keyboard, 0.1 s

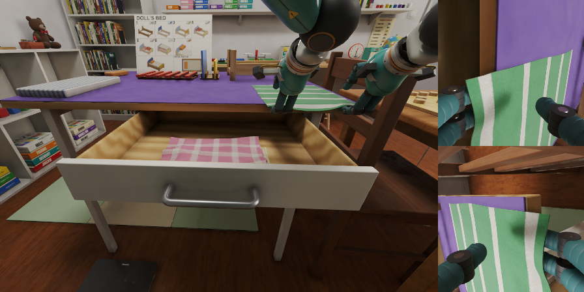R 338 114 475, 8 62 78, -7 79 -61, 43, tips 0 -31 145, 12 30 146, -12 29 146. L 154 113 484, 2 61 79, 2 -79 61, 44, tips 0 31 145, 12 -30 146, -12 -30 146. Base. Head 3 29. Camera 916, 0 48 88, 100 0 0

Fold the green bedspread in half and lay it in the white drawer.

R> f1
